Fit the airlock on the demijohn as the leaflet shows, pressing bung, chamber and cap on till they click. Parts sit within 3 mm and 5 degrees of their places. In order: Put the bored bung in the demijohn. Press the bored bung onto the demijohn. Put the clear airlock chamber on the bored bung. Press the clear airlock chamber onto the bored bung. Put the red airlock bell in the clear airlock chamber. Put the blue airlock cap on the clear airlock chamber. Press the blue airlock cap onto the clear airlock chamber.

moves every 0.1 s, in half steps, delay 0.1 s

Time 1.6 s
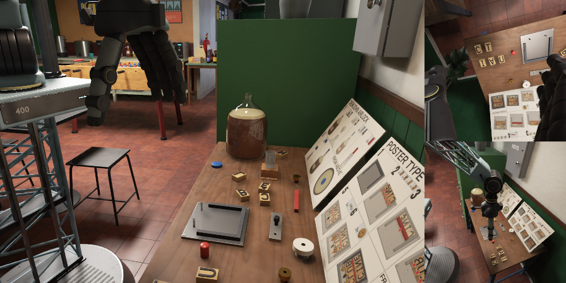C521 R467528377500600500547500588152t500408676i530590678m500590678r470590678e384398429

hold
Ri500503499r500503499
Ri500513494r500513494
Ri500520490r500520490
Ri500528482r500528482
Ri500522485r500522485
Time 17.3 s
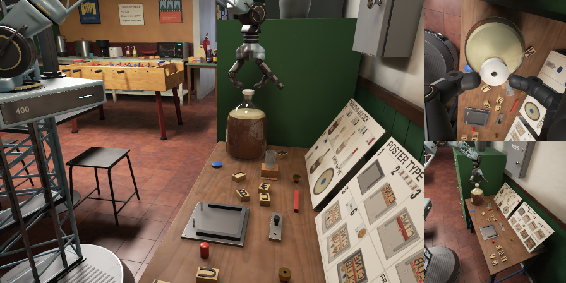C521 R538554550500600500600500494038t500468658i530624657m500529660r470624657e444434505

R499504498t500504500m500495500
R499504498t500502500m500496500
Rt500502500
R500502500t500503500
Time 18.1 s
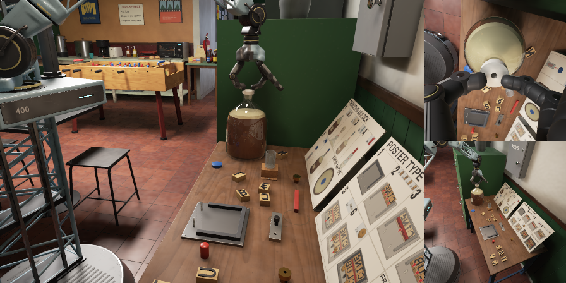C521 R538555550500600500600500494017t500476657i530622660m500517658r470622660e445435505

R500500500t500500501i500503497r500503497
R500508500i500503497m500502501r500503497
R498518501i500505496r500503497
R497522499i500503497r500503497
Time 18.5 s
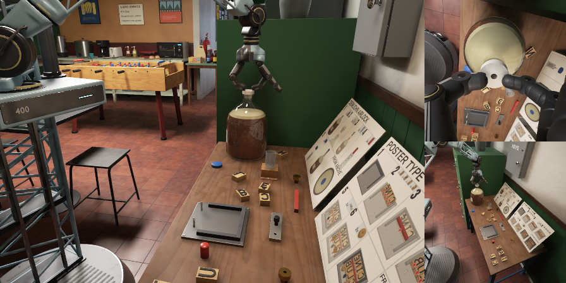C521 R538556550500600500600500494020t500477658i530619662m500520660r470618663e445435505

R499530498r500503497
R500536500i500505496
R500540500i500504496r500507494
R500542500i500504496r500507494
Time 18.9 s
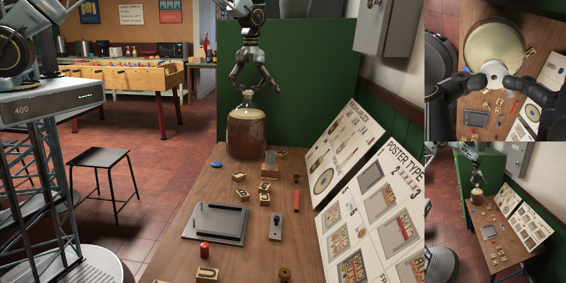C521 R538556550501600500600499494021t500476655i530620661m500521658r470616664e445436505

Ri500502498
Rm500500503
hold
R500536500i500505496r500504496
R500516500t500498503m500503503r500505496
R501494496t500493503i500505496m500508503
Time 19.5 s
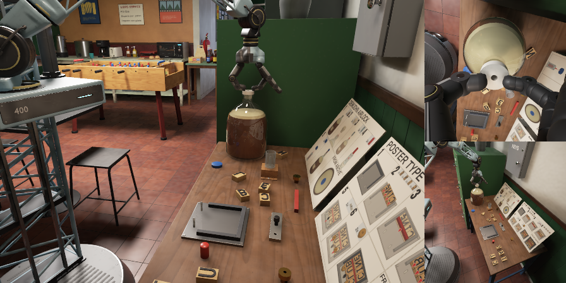C521 R538557550500600500600500494022t500476655i530619662m500521657r470619662e445436505

R508476474500502500500t500489504i500504496m500512503r500503497
R516466448500504500500t500488503m500512502r500504496
R523486425500506500500t500493501m500506501r500504496
R528520413500506500500i500501499r500505496
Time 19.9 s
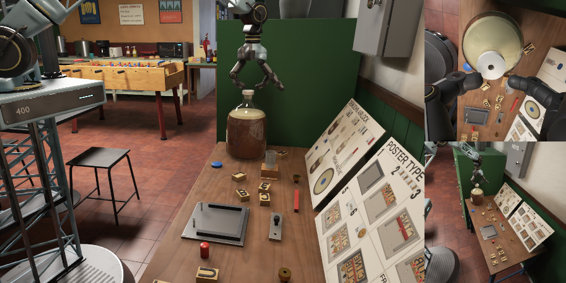C521 R540553545500600500600500493040t500468658i530624658m500531660r470620661e445434502

R529546412500508500500t500499499
R528552413500508500500r500504496
R524556416500508500500
R526558420500508500500r500501499
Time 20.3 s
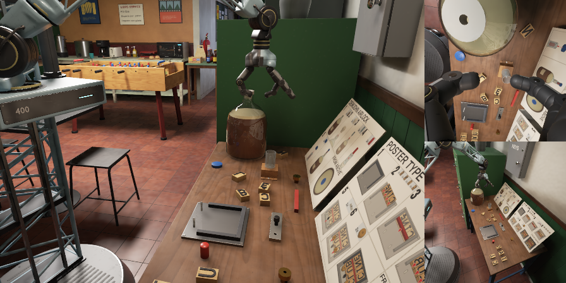C521 R545560527500600500599500488045t500465658i530625657m500533660r470624658e449436495

R524564422499508498500
R524566427499508498500
R521570432500508500500
R522574434500508500500
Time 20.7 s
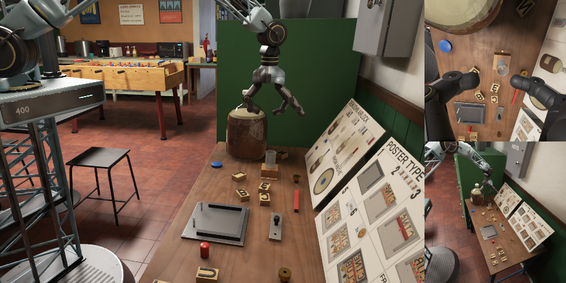C521 R551575509500600500598500481045t500465657i530625657m500533660r470625657e457445487

R517578444499506498500
R513576456499504498500
R508560474501504497500
R504544486
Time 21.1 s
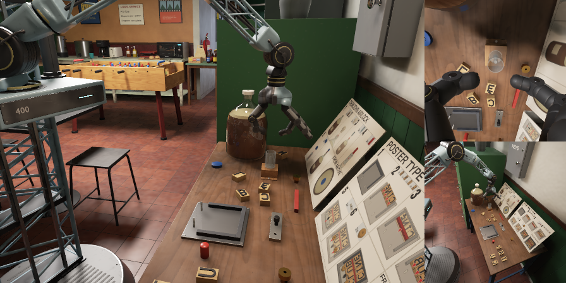C521 R554588499500600500597500478045t500465657i530625657m500533660r470625657e462452483

R501524496
R500510500
R500502500
hold
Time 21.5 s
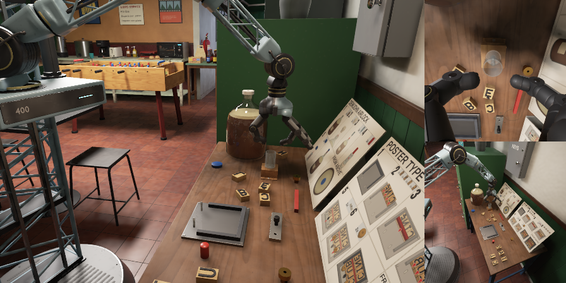C521 R555595498500600501597500476045t500465657i530625657m500533660r470625657e464456482

hold
hold
R498512501
R496526501499500503500
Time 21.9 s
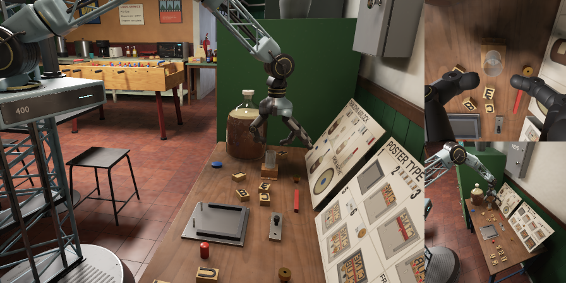C521 R555595498501600500597499476045t500465657i530625657m500533660r470625657e464455482

R494538502
R496542501
R497536499
R499528498
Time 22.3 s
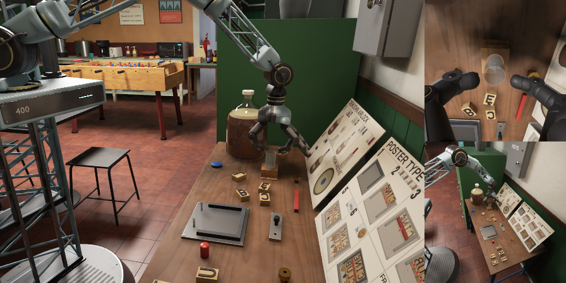C521 R554603498499600500597501476045t500465657i530625657m500533660r470625657e466460483

R500518500
R500510500
hold
hold
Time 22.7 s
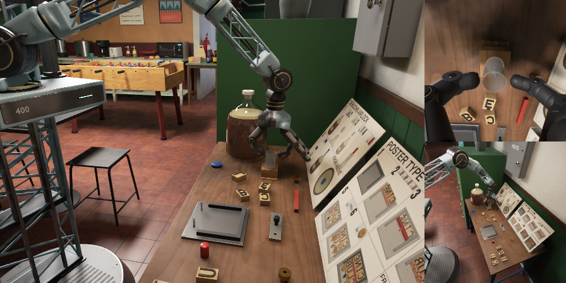C521 R554606498499600500597501476045t500465657i530625657m500533660r470625657e467463483

hold
Rt500502501m500496500
Rt500505501m500493500
Rt500508500m500490500
Rt500511500m500495500
Rt500500499m500499499
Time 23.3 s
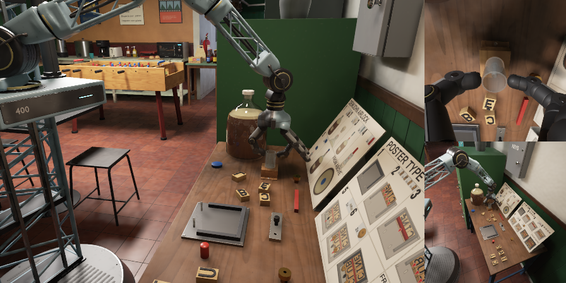C521 R554606498499600500597500476036t500468658i530625657m500527660r470625657e467463483

Rt500501499i500497502m500495497r500497502
Rt500502497i500493506m500488494r500493506
Rt500506497i500493506m500487494r500493506
R498486501i500492506r500492506
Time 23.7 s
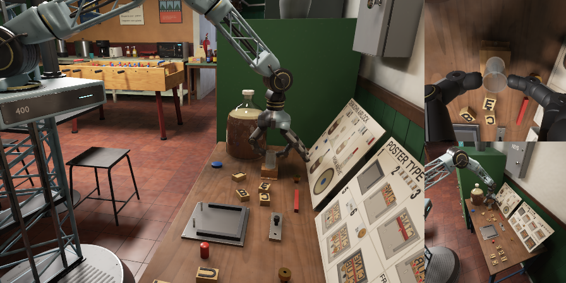C521 R554607498499600500597501476034t500469658i530622659m500526660r470622659e467463483

R500462500t500508497i500492506m500489496r500492506
R501432502499502498500i500492506r500492506
R499408503i500492505r500492505
R495394510500502500500i500492505r500492505
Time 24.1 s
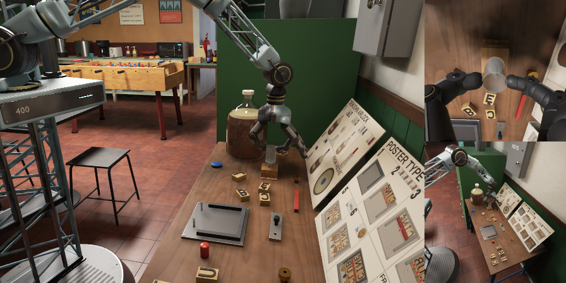C521 R554599498500600500597500476032t500470657i530613666m500526659r470613666e465458483

R493392517501504502500t500507498i500492505r500492505
R492394528501506502500i500492505r500492505
R489396537500506500500i500492504r500492505
R486400545500506500500i500493503r500494503
